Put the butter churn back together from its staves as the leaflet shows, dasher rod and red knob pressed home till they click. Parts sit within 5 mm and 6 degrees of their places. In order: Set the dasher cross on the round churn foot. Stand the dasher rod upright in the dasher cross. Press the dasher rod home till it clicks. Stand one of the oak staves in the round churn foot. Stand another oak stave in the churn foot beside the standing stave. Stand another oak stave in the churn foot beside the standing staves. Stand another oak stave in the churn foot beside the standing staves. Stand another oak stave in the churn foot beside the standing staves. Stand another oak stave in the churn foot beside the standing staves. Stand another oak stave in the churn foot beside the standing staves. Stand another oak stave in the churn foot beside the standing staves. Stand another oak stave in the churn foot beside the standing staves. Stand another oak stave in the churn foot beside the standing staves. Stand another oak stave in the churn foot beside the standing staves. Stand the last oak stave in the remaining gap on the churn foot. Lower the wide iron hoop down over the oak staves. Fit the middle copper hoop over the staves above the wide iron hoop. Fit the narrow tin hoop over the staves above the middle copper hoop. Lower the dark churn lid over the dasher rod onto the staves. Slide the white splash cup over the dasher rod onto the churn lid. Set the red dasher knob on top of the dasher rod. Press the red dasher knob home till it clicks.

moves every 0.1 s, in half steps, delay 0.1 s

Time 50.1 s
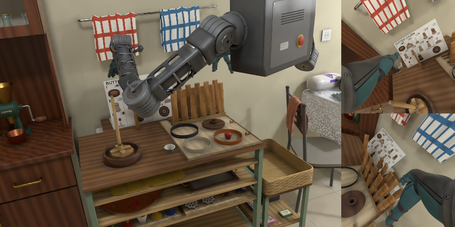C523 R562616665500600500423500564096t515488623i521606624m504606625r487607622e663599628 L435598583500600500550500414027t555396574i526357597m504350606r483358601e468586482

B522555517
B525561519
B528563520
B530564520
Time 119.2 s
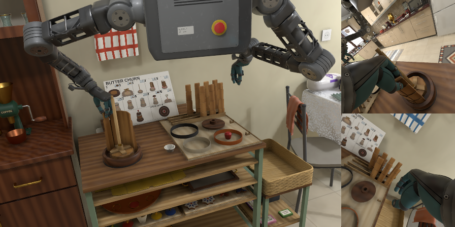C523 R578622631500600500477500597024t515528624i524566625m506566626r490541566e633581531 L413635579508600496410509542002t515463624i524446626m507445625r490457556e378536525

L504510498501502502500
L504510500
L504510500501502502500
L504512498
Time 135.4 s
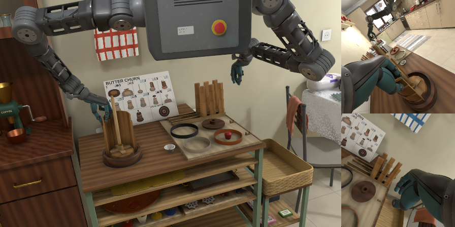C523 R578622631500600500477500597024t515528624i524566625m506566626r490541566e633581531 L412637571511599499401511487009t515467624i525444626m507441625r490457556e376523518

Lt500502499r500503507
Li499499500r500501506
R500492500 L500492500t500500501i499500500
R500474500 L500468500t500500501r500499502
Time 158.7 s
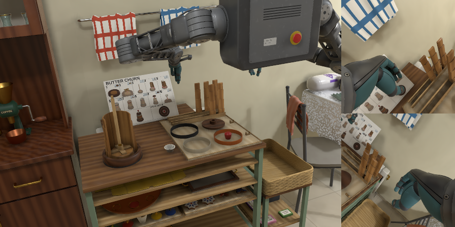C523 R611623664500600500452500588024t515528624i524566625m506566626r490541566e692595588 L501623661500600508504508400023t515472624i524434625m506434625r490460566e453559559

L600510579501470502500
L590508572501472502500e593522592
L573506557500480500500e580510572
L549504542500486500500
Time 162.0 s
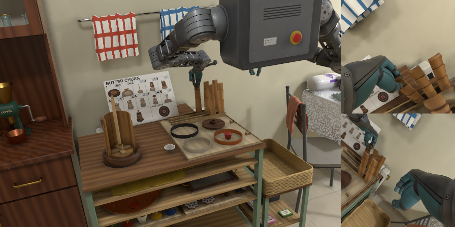C523 R611623664500600500452500588024t515528624i524566625m506566626r490541566e692595588 L529640682497600507535508407002t515462624i523445625m506444625r490460563e484573585

L494436492500502500500r500500497e472472497
L482426475500506500500r500500497e455472483
L467432449500512500500e430470459
L448444420500518500500r500499497e409470431
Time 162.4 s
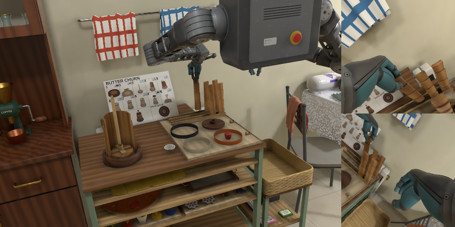C523 R611623664500600500452500588024t515528624i524566625m506566626r490541566e692595588 L527627679498600508532508406002t515462624i523445625m506445625r490460559e478568584

L436454399500524500500e397466405
L431458388500526500500e399460389
L429458387502526499500m500509496r500499499
L429458387502526499500
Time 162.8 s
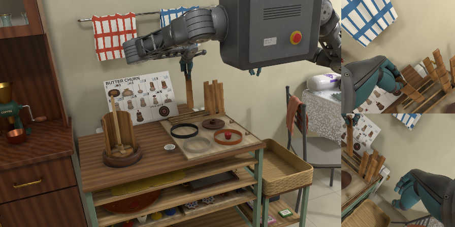C523 R610623664499600500452500588024t515528624i524566625m506566626r490541566e692595588 L516619662498600509519509402002t515462624i523445625m506445625r490459557e459562567

L428458385500526500500
L429456387500526500500t501482493r499499499
L427456388500526500500
L427456388502526499500
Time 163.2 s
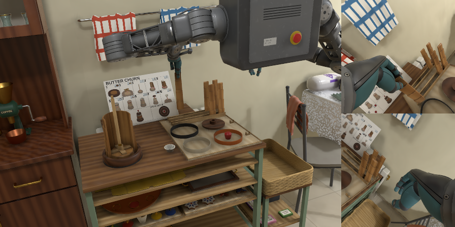C523 R611623664499600500452500588024t515528624i524566625m506566626r490541566e692595588 L501610639499599510501510401002t515462624i523445625m507445625r490458556e445552539

L426456386502526499500
L429456387502526499500
L428458392500526500500
L431460397500524500500
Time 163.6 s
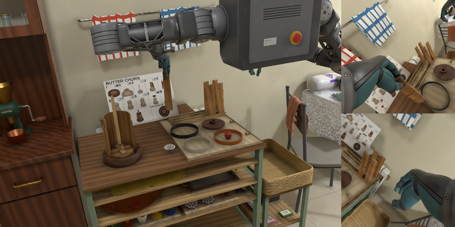C523 R611623664499600500452500588024t515528624i524566625m506566626r490541566e692595588 L486600613501599511480511403002t515462624i523445625m507445625r489457555e444538507

L432460399502520499500e559458376
L434458398502516499500
L432462394502514499500
L427468388500514500500
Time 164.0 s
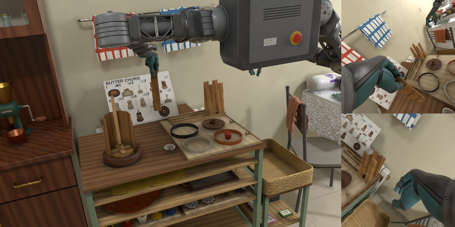C523 R611623664499600500452500588024t515528624i524566625m506566626r490541566e692595588 L474593595502599512468512406002t515462624i523445625m507445625r489457555e455529481

L423482385500510500500
L424500382500506500500e576518430
L422524386
L420546393497502499500
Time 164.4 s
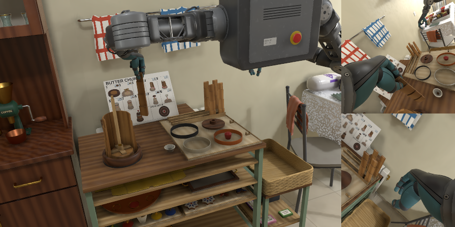C523 R611623664500600500452500588024t515528624i524566625m506566626r490541566e692595588 L458590570503599512461512409002t515462624i523445625m507445625r489457555e471529463

L418566407
L416580423
L413588436
L409592446
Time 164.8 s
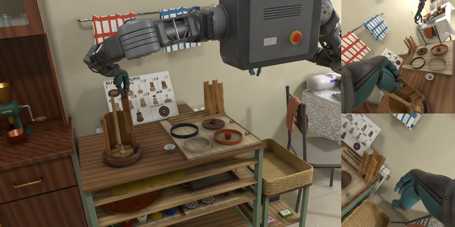C523 R611623664500600500452500588024t515528624i524566625m506566626r490541566e692595588 L441604553504599512460513409002t515462624i523445625m507445625r489457555e477533458

L409588457
L410582465499500503500
L427570484
L453556507
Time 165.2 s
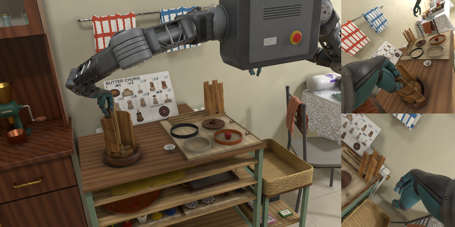C523 R611623664500600500452500588024t515528624i524566625m506566626r490541566e692595588 L423621545505599512460513409002t515462624i523445625m507445625r489457555e470541464

L481538530
L502524545
L511512541
L510504524
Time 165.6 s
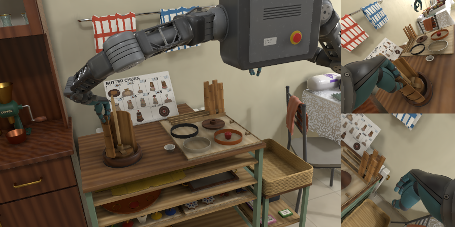C523 R611623664500600500452500588024t515528624i524566625m506566626r490541566e692595588 L419628550504599512460513409002t515462624i523445625m507445625r489457555e463544471

Li499508497m498510495
hold
hold
hold
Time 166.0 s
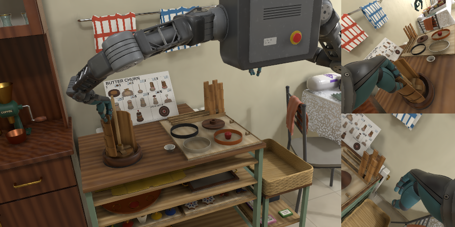C523 R611623664500600500452500588024t515528624i524566625m506566626r490541566e692595588 L421629553504599512460512409002t515462624i524445625m506445625r489457555e462544471

Lm500509496
hold
hold
L499500503498502501500
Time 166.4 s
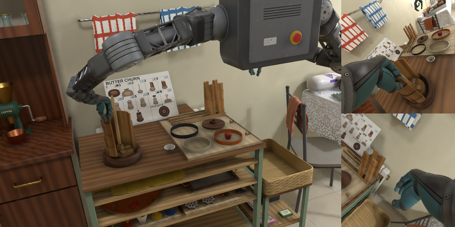C523 R611623664500600500452500588024t515528624i524566625m506566626r490541566e692595588 L421629553504599512460512409002t515462624i524445625m506444625r489457555e462544471

L496502506496504502500
L495504509497506503500
L496504511497508503500
L496504511497508503500
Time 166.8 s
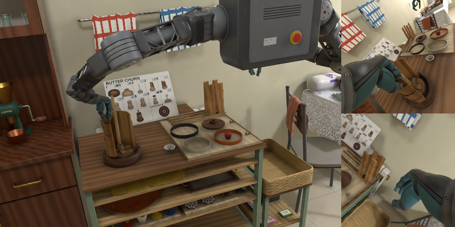C523 R611623664500600500452500588024t515528624i524566625m506566626r490541566e692595588 L420629554503599510457510410002t515462624i524445625m506444625r489457555e461543473

L496504511496508502500
L496504511496506502500
L500506511498506501500
L500506511
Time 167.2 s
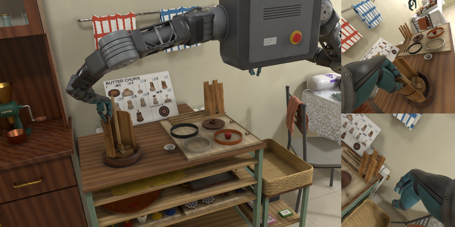C523 R611623664500600500452500588024t515528624i524566625m506566626r490541566e692595588 L419630556502600508452508412002t515462624i524445625m506444625r489457555e458543476

L501508506500504500500
L500510504
L500510504
L501510502499502503500
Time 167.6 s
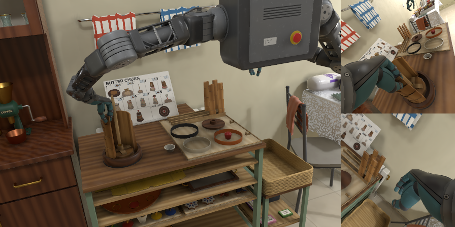C523 R611623664500600500452500588024t515528624i524566625m506566626r490541566e692595588 L420632557502600508450508414002t515462624i524445625m506444625r489457555e457543478

L500512500
L500512500498502501500
L499512503
L499510503500502500500
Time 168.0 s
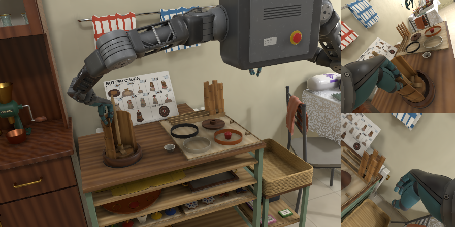C523 R611623664500600500452500588024t515528624i524566625m506566626r490541566e692595588 L420634558501600507449507414002t515462624i524445625m506444625r489457555e456543479

L501510502498502501500
L502510504498502501500
L500510504498502501500
L499512503
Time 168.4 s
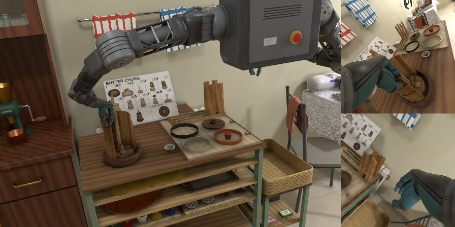C523 R611623664500600500452500588024t515528624i524566625m506566626r490541566e692595588 L420637558501600506448506415002t515462624i524445625m506444625r489457555e455543481

L499512503498502501500
L501508502
hold
hold
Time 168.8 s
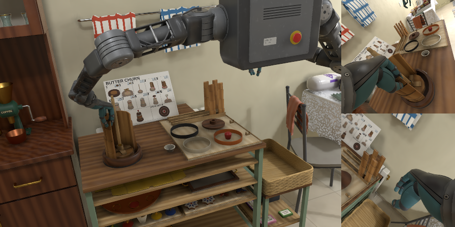C523 R610623664500600500452500588024t515528624i524566625m506566626r490541566e692595588 L420638559501600505447505415002t515462624i524445625m506445625r489457555e454543483

hold
hold
Lt501491497i499504499m499505498
Lt500499500i500501500m500501500
Lt500502500i500498500m500498500
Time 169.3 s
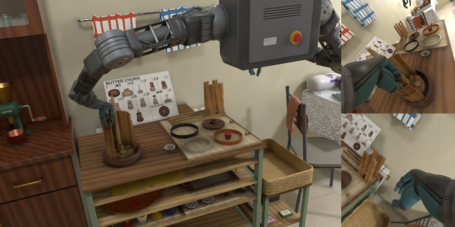C523 R610623664500600500452500588024t515528624i524566625m506566626r490541566e692595588 L420638559501600505447505415003t515463624i524445625m506444625r489457555e454543483

Lt500504500i500496500m500496500
L500500500t500509500i501490500m500490500r500501503
Lt500508500i500491500m500491500r501502506
Lt500505500i500495500m500495500r501502508
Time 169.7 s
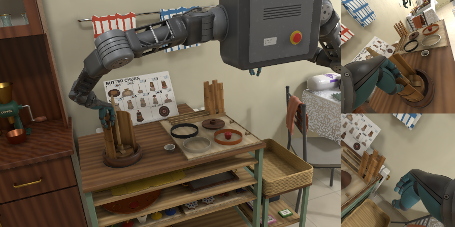C523 R611623664500600500452500588024t515528624i524566625m506566626r490541566e692595588 L420638559501600505447505415017t515470625i524437626m506437626r489458557e454543483

Lt500501500
Lr500500504
R505500498499504503500 L500494500
R516500491498514510500 L500476500r500500502
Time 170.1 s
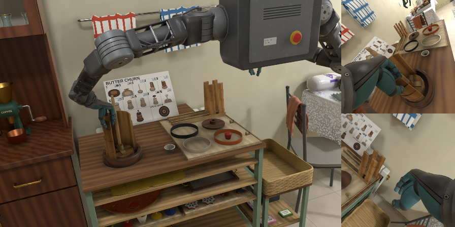C523 R611623664500600500452500588024t515528624i524566625m506566626r490541566e692595588 L420638559501600505447505415023t515472625i524434626m506434625r490460565e454543483

R531502480496528521500 L498458496
R544502470492542532500 L495448489
R554502463491552539500 L491450480
R557502462491554539500 L487460475
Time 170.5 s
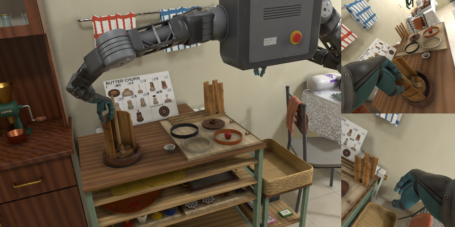C523 R617622660482598498473497596024t515528624i524566625m506566626r490541566e695596577 L419630557501600505447505415023t515472625i524434626m506434625r490460566e456542480

R555504465492550536500 L487474475
R543504473492540527500 L493488484
R530502483495526519500
R514502492
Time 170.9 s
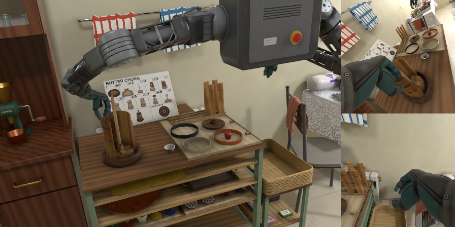C523 R625623654461592502502499600024t515528624i524566625m506566626r490541566e693598554 L417625553501600505447504415023t515472625i524434626m506434625r490460566e458542476

R504500498501504502500
hold
hold
hold
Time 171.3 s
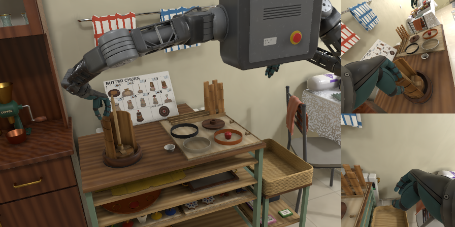C523 R626623653458591504508500600024t515528624i524566625m506566626r490541566e692598550 L417625553501600505447504415023t515472625i524434626m506434625r490460566e458542476

B500496507
B500487521
B500475539
B499464554
L503502501 B498457565
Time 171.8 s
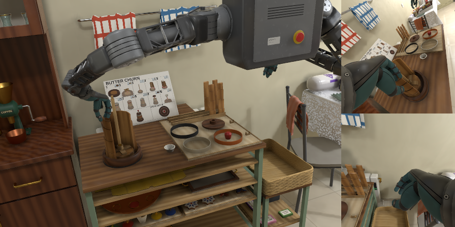C523 R624623656458591502503500600024t515528624i524566625m506566626r490541566e695598557 L420625546500600505452504413023t515472625i524434626m506434625r490460566e466542471

B496453572
B493453573
B491457568
B491464558
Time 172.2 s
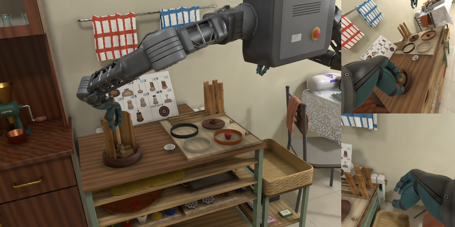C523 R619623666458591495486500599024t515528624i524566625m506566626r490541566e706598583 L436625523500600505467505406023t515472625i524434626m506434625r490460566e498542454

B492473544
B495484526
hold
hold
